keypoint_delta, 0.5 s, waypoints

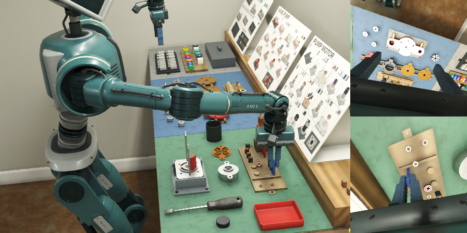R 250 790 1202, 0 100 1, -100 0 5, 8. L -109 543 1815, 0 100 0, -16 0 99, 110. Base. Camera 845, -3 45 89, 100 8 0

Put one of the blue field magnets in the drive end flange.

R500482500495500500504500500 L500500500 B500500500
